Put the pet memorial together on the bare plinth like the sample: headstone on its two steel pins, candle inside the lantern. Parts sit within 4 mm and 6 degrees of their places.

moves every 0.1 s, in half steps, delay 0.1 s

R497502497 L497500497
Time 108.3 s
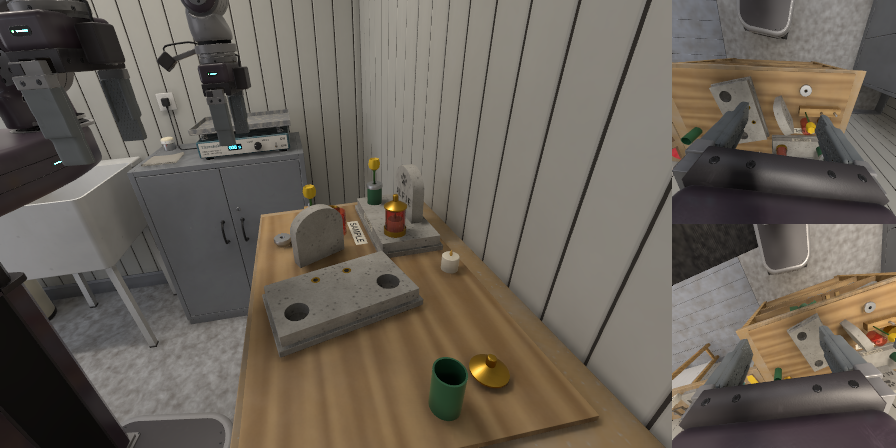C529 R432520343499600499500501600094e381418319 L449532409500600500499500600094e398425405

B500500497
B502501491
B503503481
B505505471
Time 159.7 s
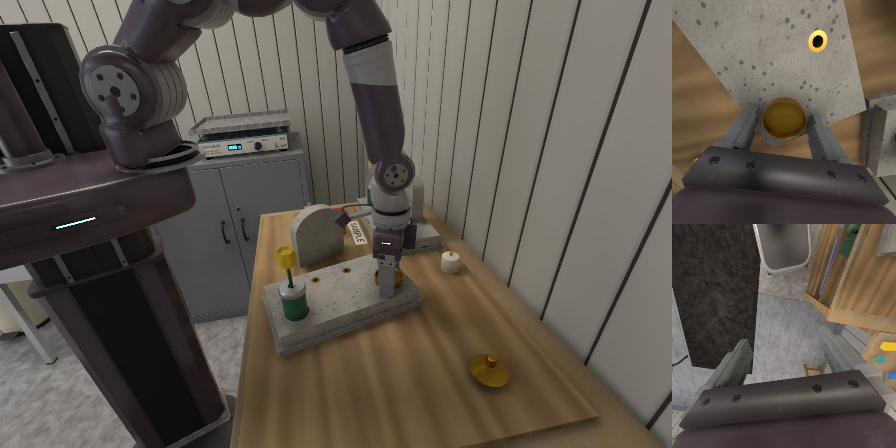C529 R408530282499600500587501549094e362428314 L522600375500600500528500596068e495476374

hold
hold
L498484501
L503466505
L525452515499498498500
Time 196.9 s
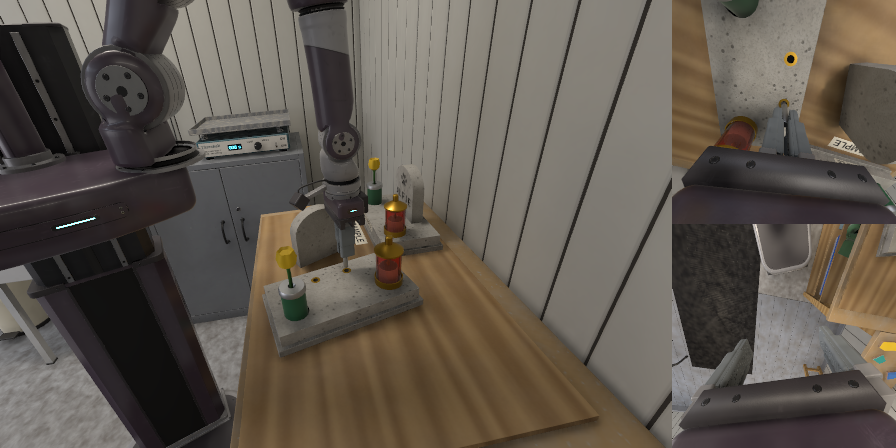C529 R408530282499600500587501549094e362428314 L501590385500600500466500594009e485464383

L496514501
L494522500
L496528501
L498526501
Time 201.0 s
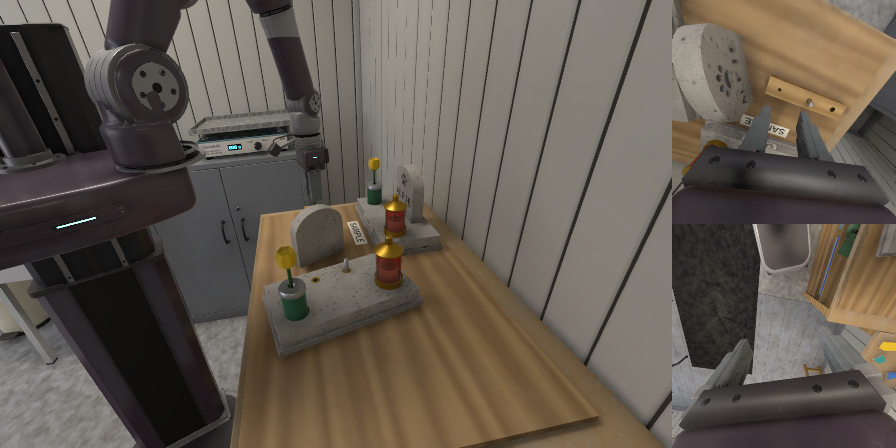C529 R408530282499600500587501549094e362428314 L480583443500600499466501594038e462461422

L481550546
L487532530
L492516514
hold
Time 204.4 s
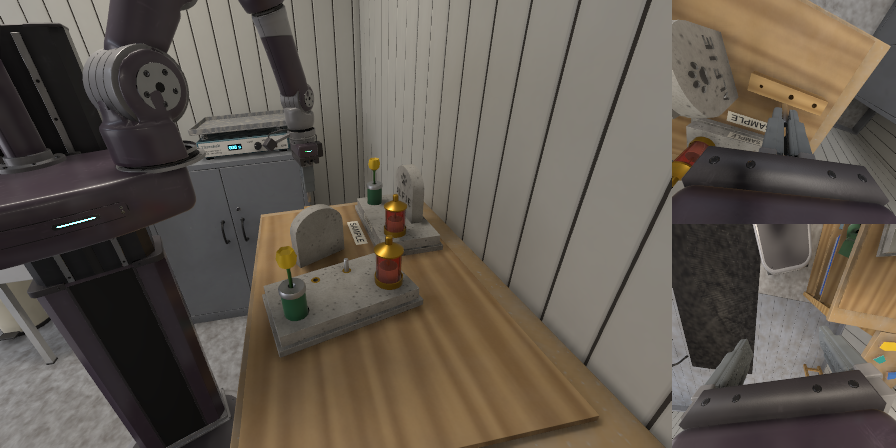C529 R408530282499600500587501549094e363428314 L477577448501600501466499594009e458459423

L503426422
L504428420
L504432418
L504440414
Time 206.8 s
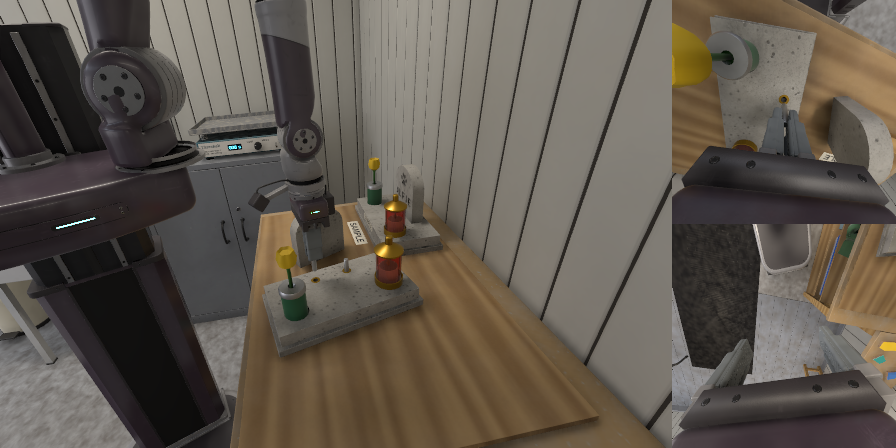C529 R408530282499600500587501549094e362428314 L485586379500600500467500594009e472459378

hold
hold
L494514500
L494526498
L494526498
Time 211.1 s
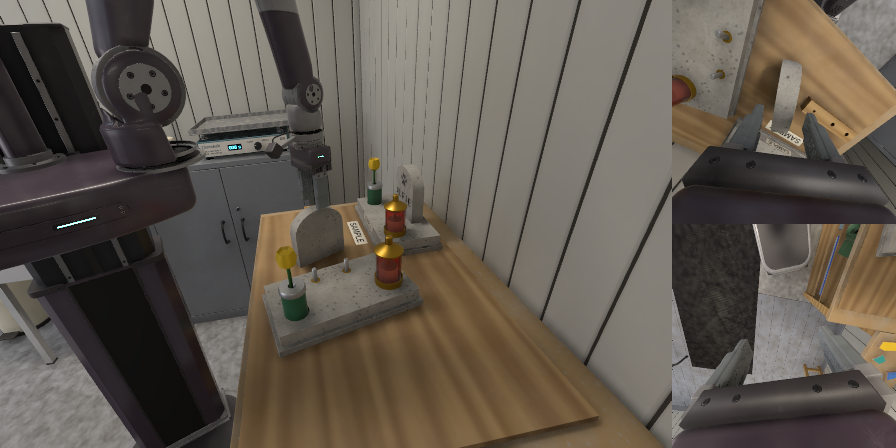C529 R408530282499600500587501549094e362428314 L484574416500600499443501582056e462451402

hold
hold
hold
L496500501
hold
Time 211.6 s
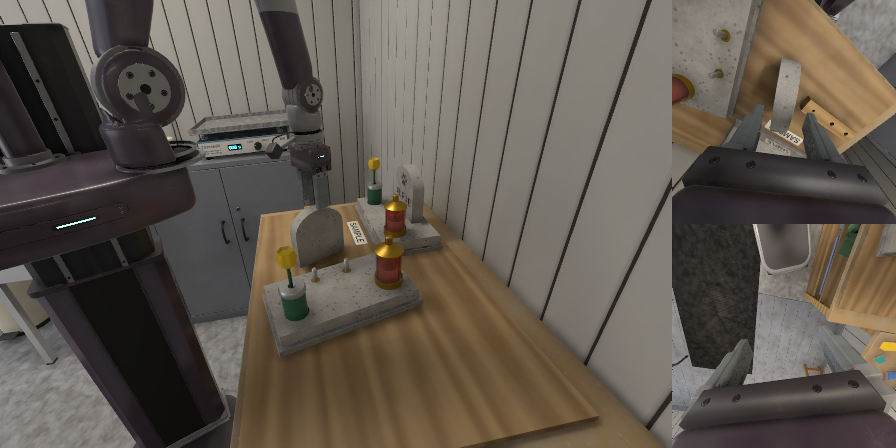C529 R408530282499600500587501549094e362428314 L484574416500600500443500582056e462451402

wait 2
L498516499
L498534499
L496552499
L498560501
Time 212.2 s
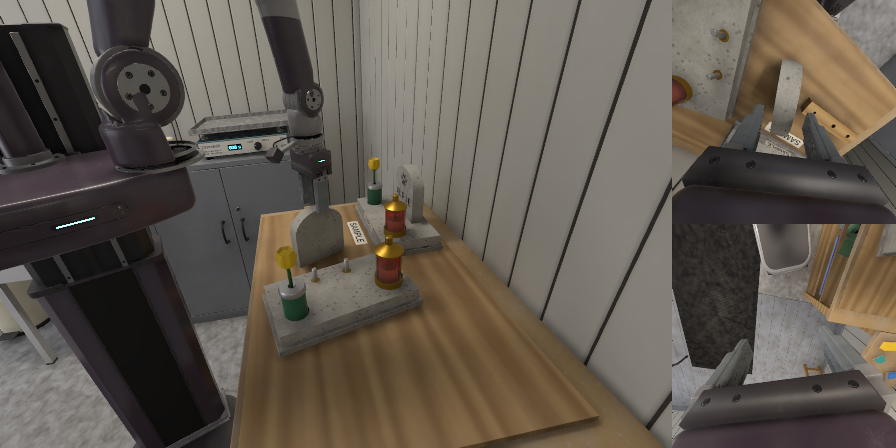C529 R408530282499600500587501549094e362428314 L484578416500600500443500582056e466455404

L496552499
L496532499
L496514501
L496504501
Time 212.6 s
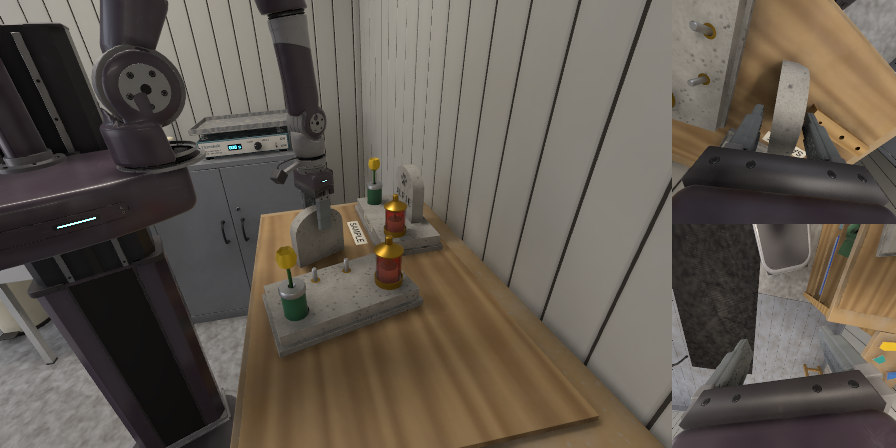C529 R408530282499600500587501549094e362428314 L484588415500600499443500582056e470462406

hold
L496500501498502499460
L498500501498500499460
L496500501500500500460
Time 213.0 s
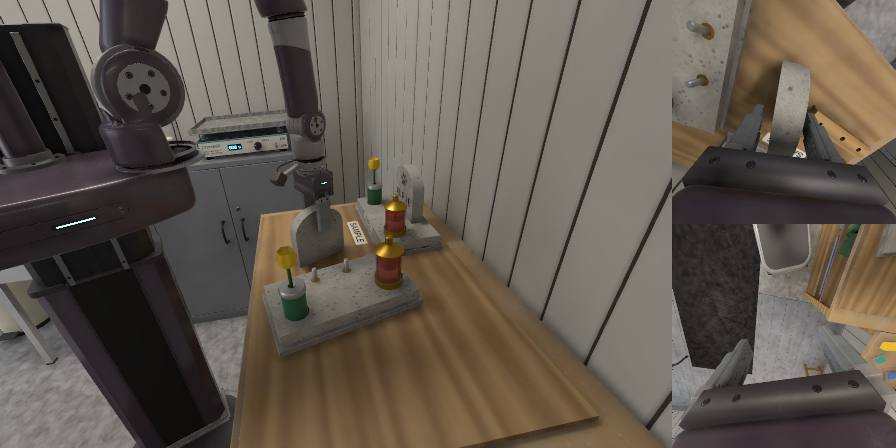C529 R408530282499600500587501549094e362428314 L484588415500600499443500582054e469462406

L496500501501500498490
L496500501501500498490
L496500501501500498490
hold
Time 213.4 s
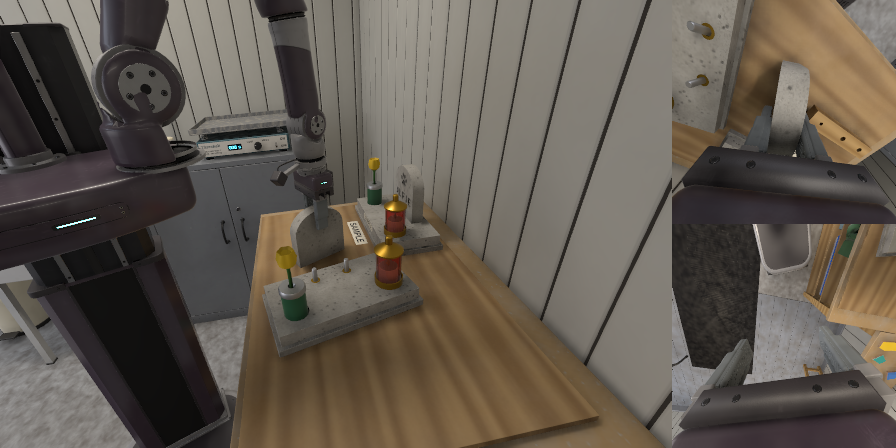C529 R408530282499600500587501549094e362428314 L484588415500600499443500582034e470462406

hold
hold
hold
L496482501501502498500
L496464499501506498500
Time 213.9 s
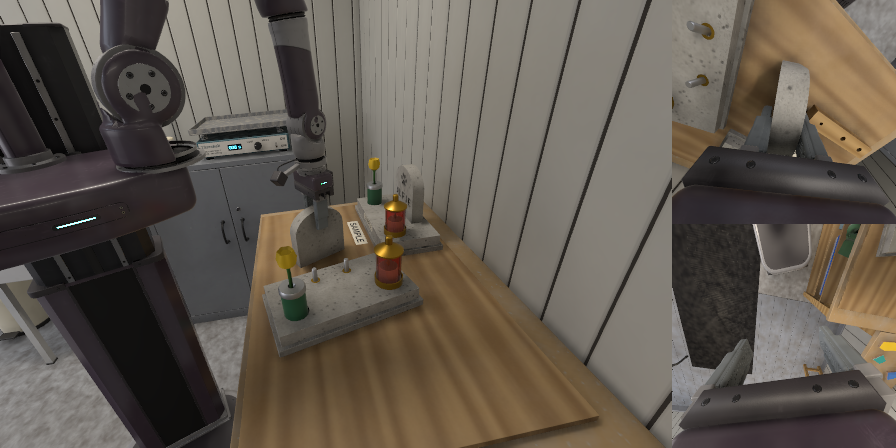C529 R408530282499600500587501549094e362428314 L484588415500600499443500582034e470462406

L499452496500518500500
L499446489498530499500
L500454485498536499500
L502466486501538498500
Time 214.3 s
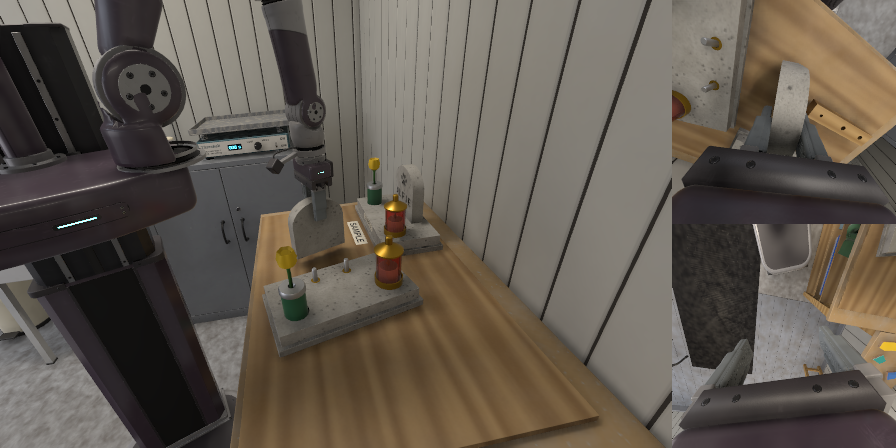C529 R408530282499600500587501549094e362428314 L484580414500600499454501589034e466455403

L501476488501538498500
L502476486500538500500
L500476485500538500500
L500476485501540498500
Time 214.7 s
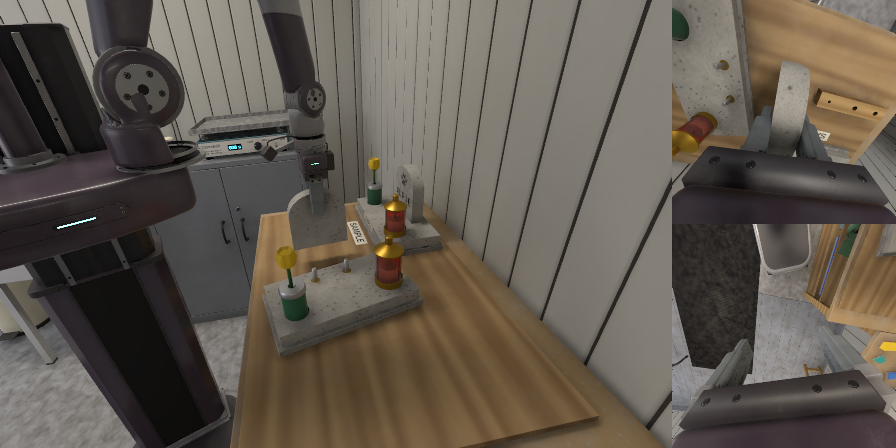C529 R408530282499600500587501549094e362428314 L486574410499600500483500599034e464450398

L498476485500540500500
L500476485500538500500
L500476485498538499500
L501476488499538498500
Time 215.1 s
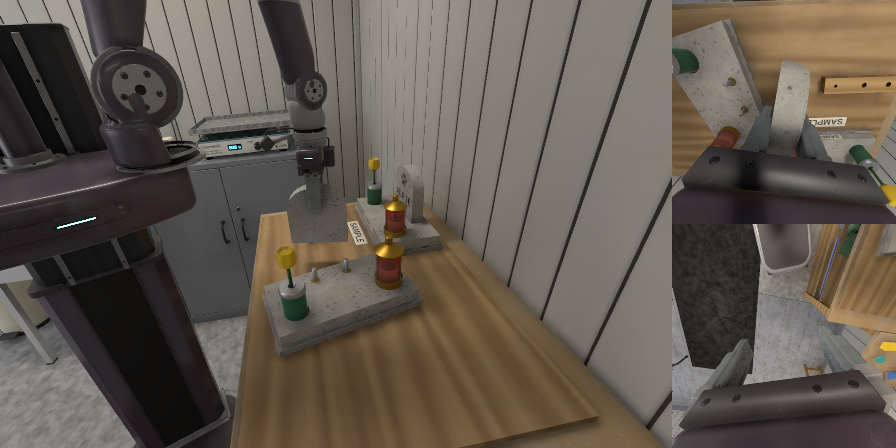C529 R408530282499600500587501549094e362428314 L486570407500600500512500599034e462447394

L501476488500538500500
L500476485500538500500
L500476485501538498500
L500478485501538498500
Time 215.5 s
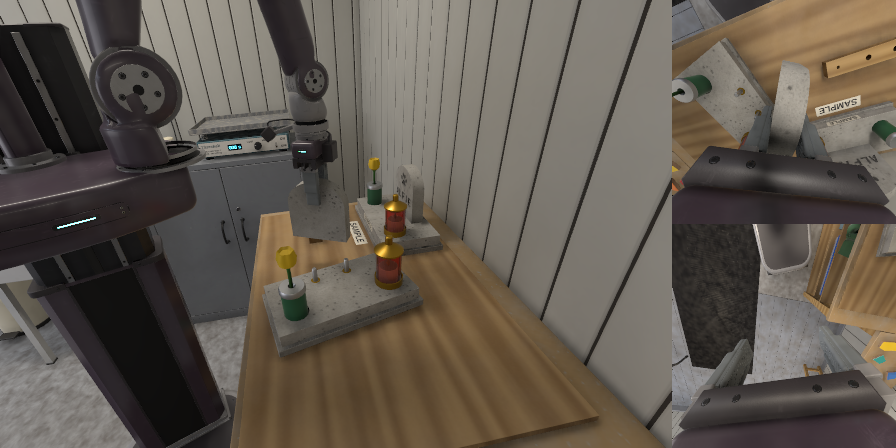C529 R408530282499600500587501549094e362428314 L487566404500600500539500592034e460444391

L500478485500538500500
L500482485500540500500
L502484486500540500500
L500486485500538500500
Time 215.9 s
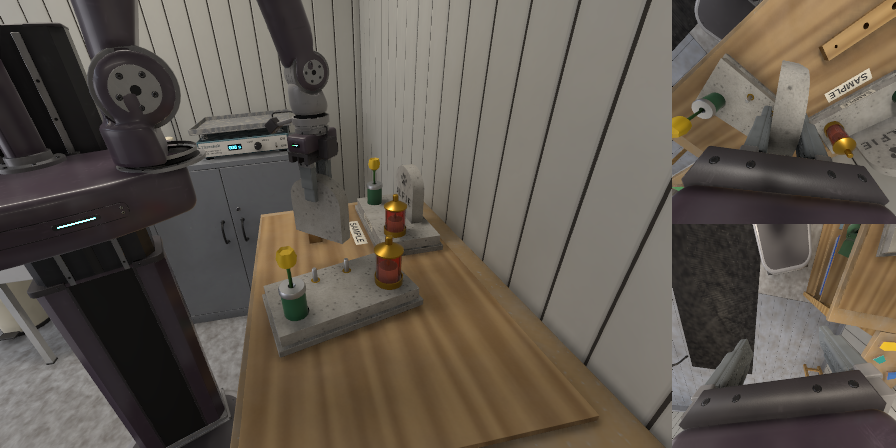C529 R408530282499600500587501549094e362428314 L488563401500600500561500579034e459442388

L500486485500538500500
L500486485501538498500
L500486485499538498500
L499488487498538499500
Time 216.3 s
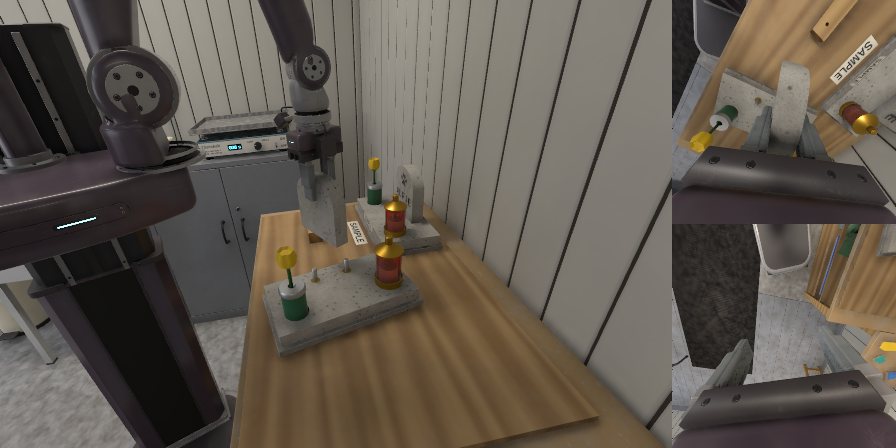C529 R408530282499600500587501549094e362428314 L489561397500600501583500556034e457441385

L499488487500540500500
L502488486500540500500
L502488486501538498500
L500488485501538498500
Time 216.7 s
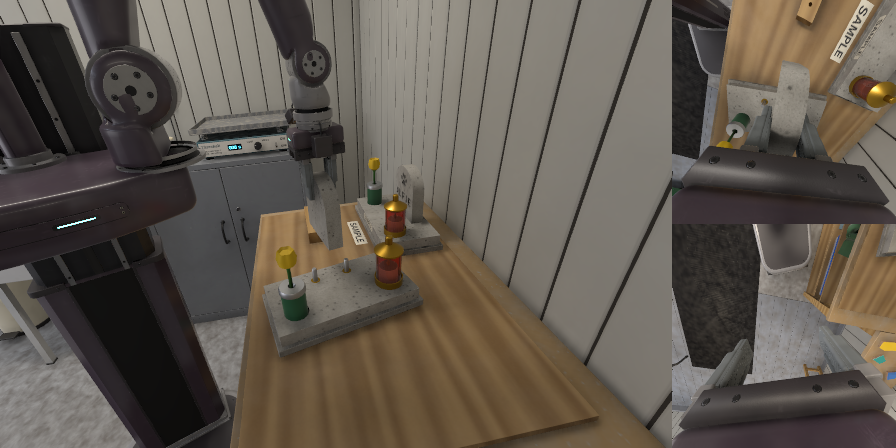C529 R408530282499600500587501549094e362428314 L490560394500600500594500533034e457440384

L498488485500538500500
L500488485500538500500
L502490486500538500500
L502490486500540500500
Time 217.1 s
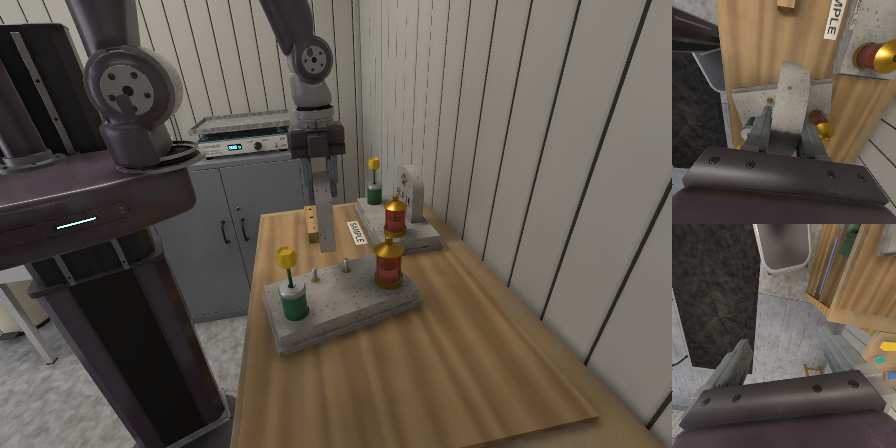C529 R408530282499600500587501549094e362428314 L491559390500600500600500502034e457439381

L500490485500540500500
L500490485499538498500
L500490485499538498500
L499490487500538500500
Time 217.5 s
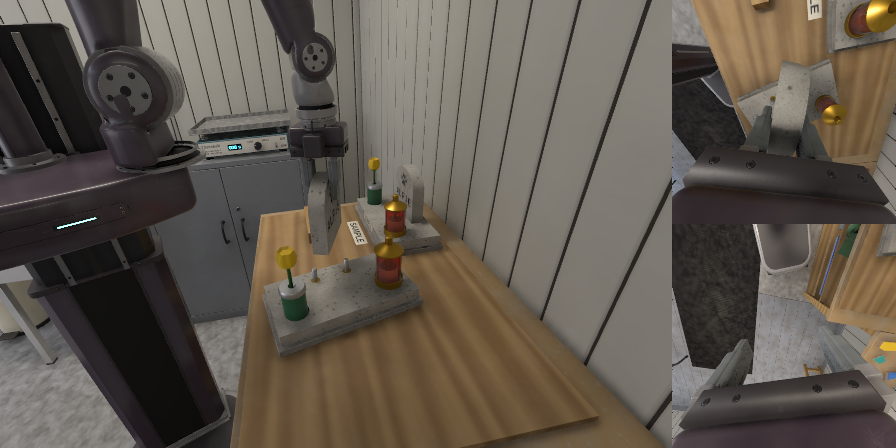C529 R408530282499600500587501549094e362428314 L492558387500600500597500477034e456439380

L499490487500540500500
L500490485500538500500
L502490484501538498500
L500490485501538498500
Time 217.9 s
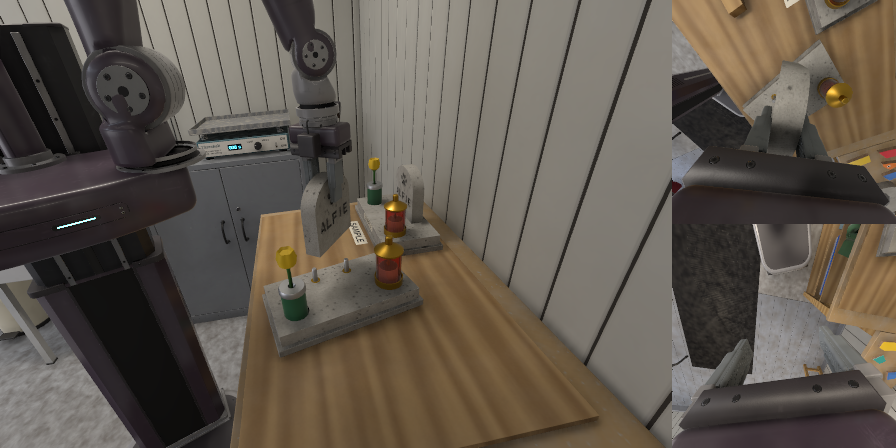C529 R408530282499600500587501549094e362428314 L493557384500600500585500448034e456438378

L500490485500538500500
L500490485500538500500
L502490486498540499500
L500492485498540499500
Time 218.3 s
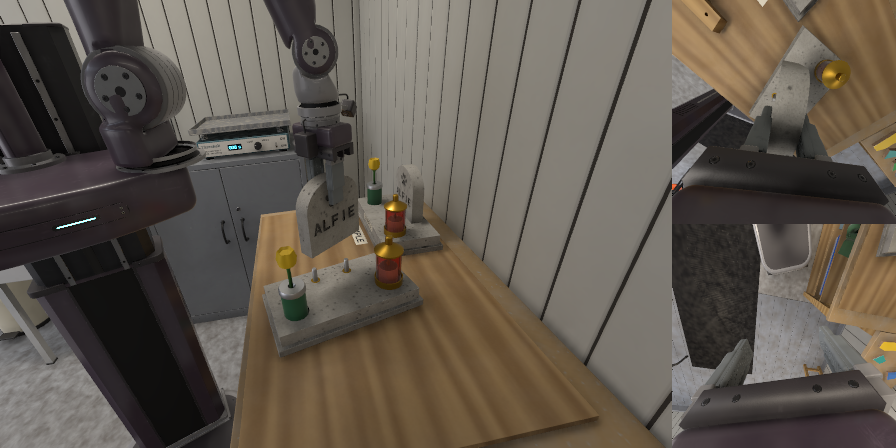C529 R408530282499600500587501549094e362428314 L494556381500600500570500428034e456438377

L499492487500538500500
L499498487501536498500
L499524489501530498500
L496550493500520500500
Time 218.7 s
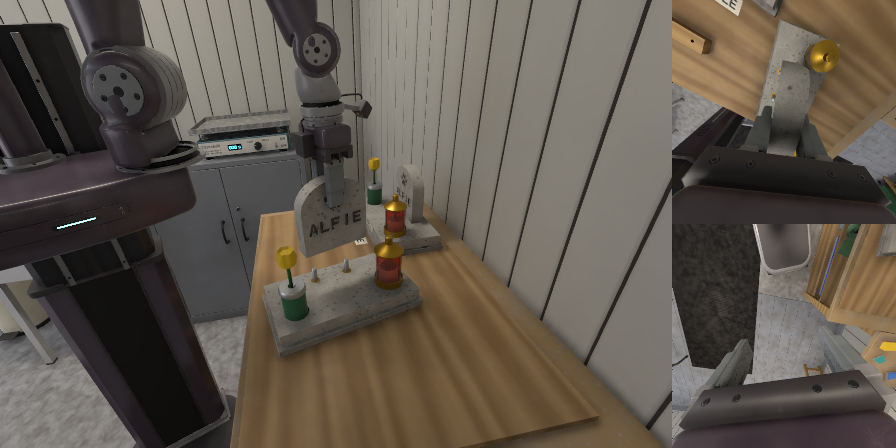C529 R408530282499600500587501549094e362428314 L495557377501600500544500410034e458439375

L497550497499510502500
L498534499
L496512501
L493500502
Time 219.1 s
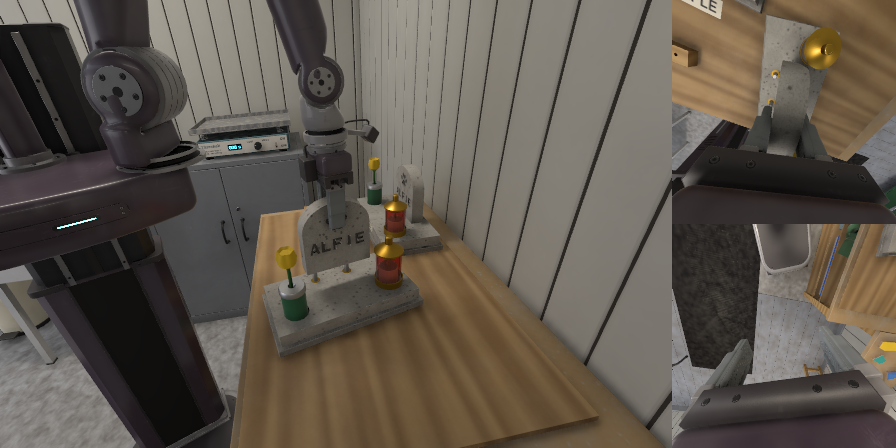C529 R409530282499600500587501549094e362428314 L496567376500600500538500407034e465445375

hold
hold
hold
hold
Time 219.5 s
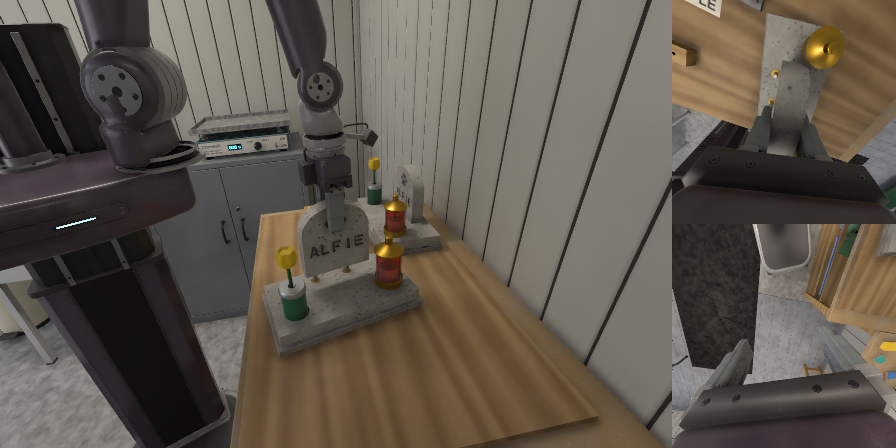C529 R408530282499600500587501549094e362428314 L495567376500600500538500408034e466445375

hold
L496492501
hold
hold
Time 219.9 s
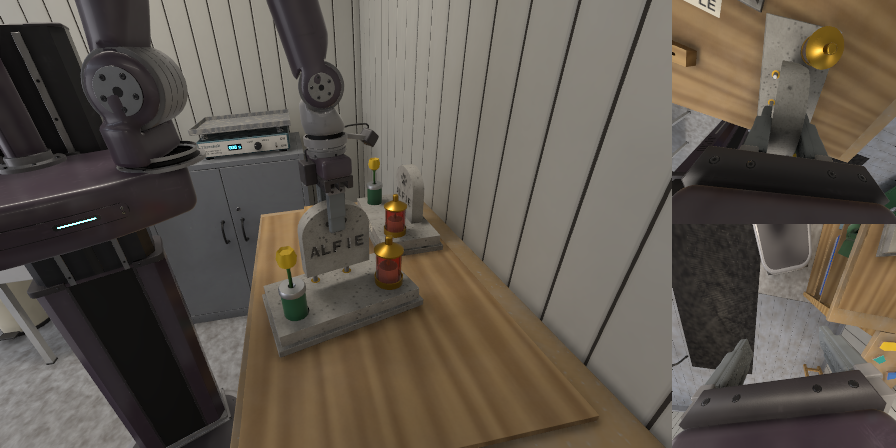C529 R408530282499600500587501549094e362428314 L495567376500600500538500408034e465445375

hold
hold
hold
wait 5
L485496515
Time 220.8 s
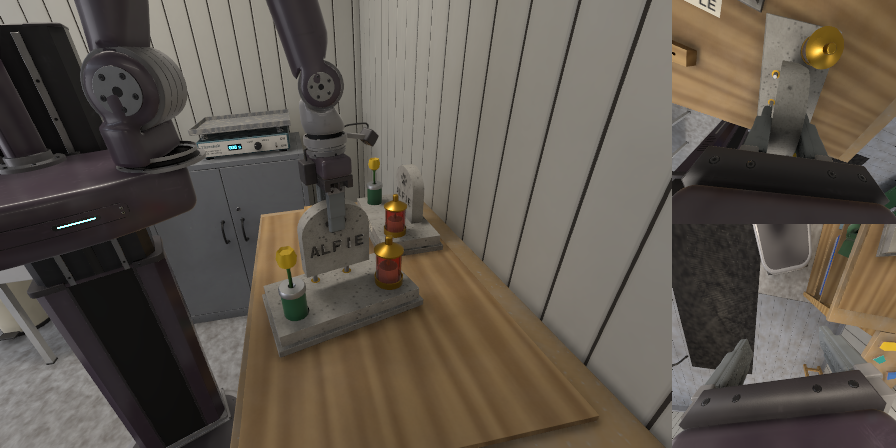C529 R408530282499600500587501549094e362428314 L495567376500600500538500408034e465445375

L478498527
L475502528
L481504522
L488504513
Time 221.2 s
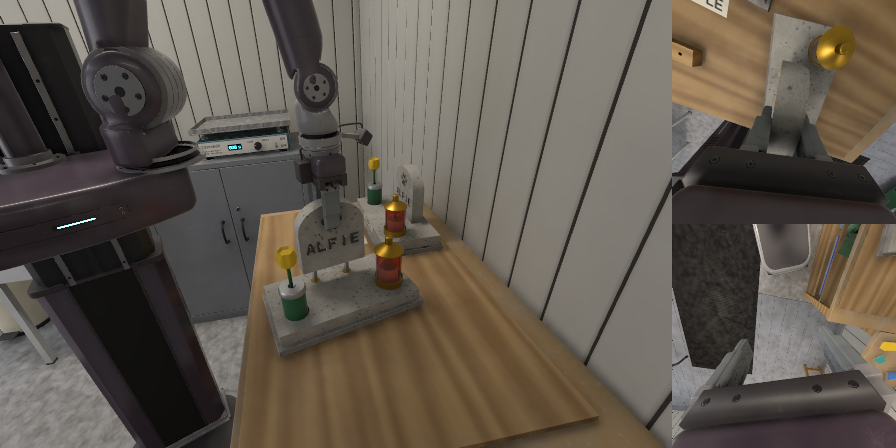C529 R408530282499600500587501549094e362428314 L493568380500600500538500408034e465445378

L495500505
L496502501
L496508501
L496520501
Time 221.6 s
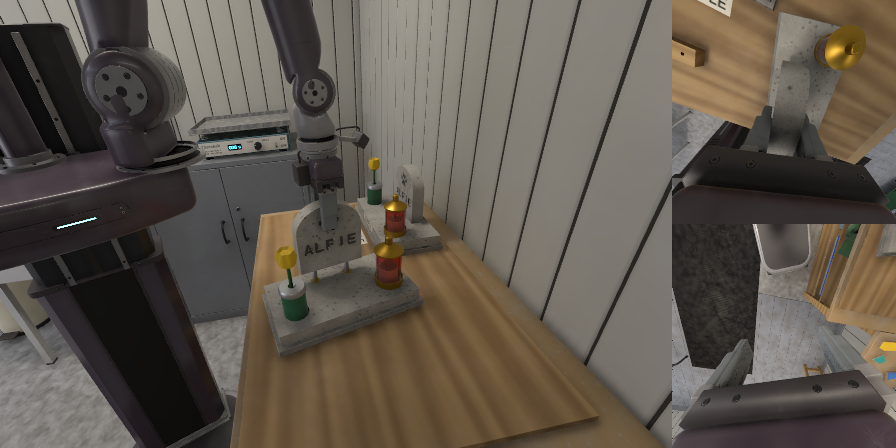C529 R408530282499600500587501549094e362428314 L492570382500600500538500408034e467447379

L496530501
L496528501
L496518501
L496506501
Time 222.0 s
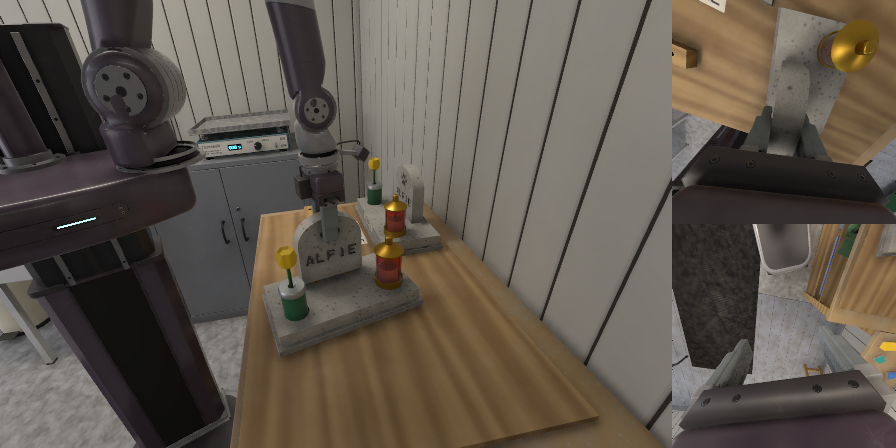C529 R408530282499600500587501549094e362428314 L492577382500600500538500408034e472452380

hold
hold
hold
L496500501500500500512
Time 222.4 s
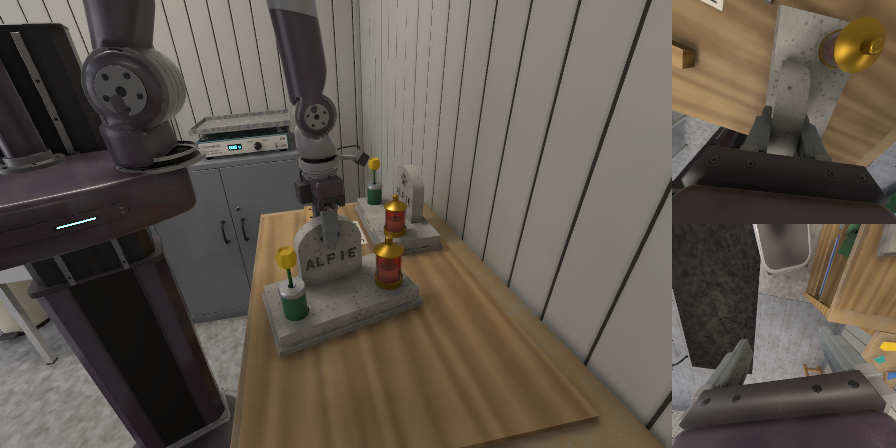C529 R408530282499600500587501549094e362428314 L492578382500600500538500408034e472452380

hold
hold
hold
hold
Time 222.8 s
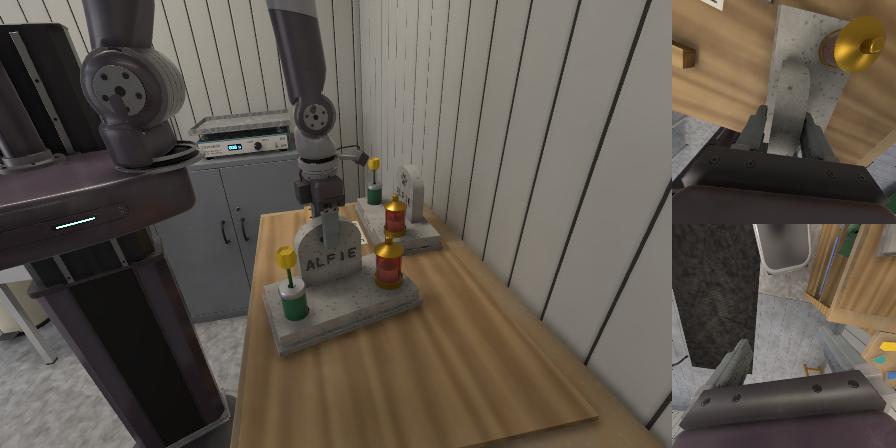C529 R408530282499600500587501549094e362428314 L492578382500600500538500408046e472452379

hold
L497482503
L496460501
L495432496
L489412487
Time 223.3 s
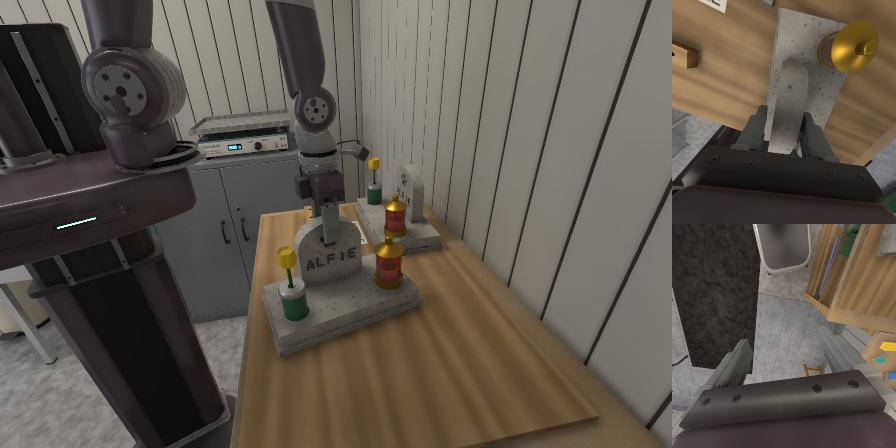C529 R408530282499600500587501549094e362428314 L492574382500600500538500408046e469449379

L478416461
L465434432
L458456411
Re515506490 L456470405498500501540e479480457
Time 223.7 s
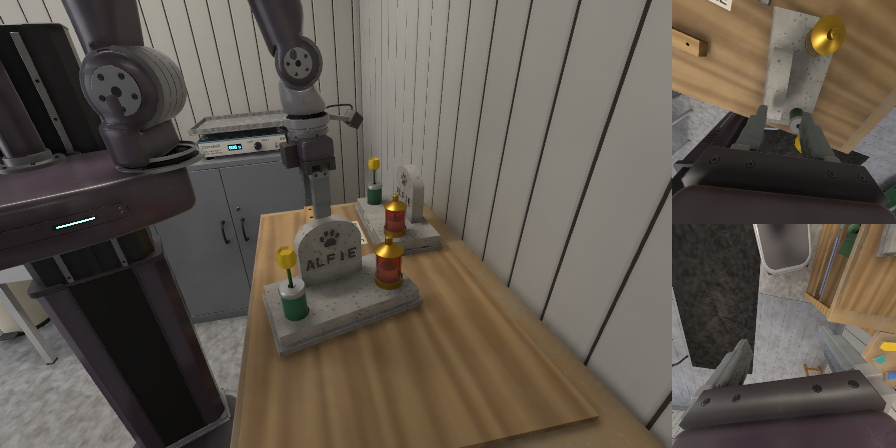C529 R408530282499600500587501549094e362428314 L487557372501600501538500408046e451436372

L455482408498500501540
L459490416498500501530
L468496437
L478500461
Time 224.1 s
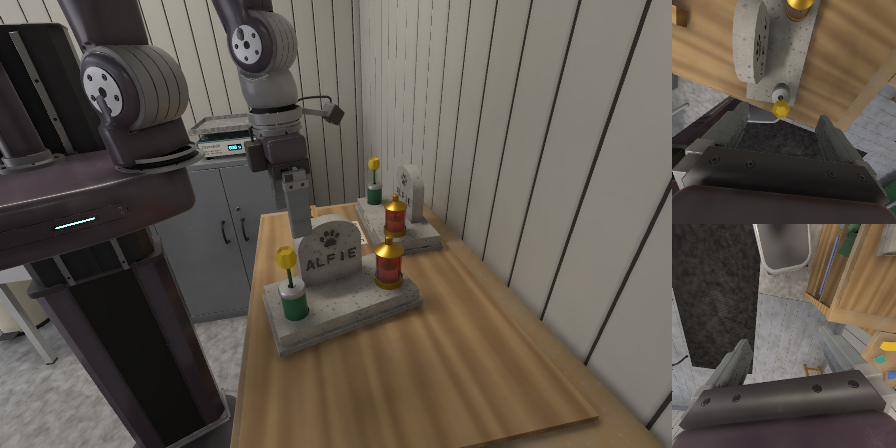C529 R408530282499600500587501549094e362428314 L480553353501600501538500408094e446434365

L487500480
hold
hold
L496500501
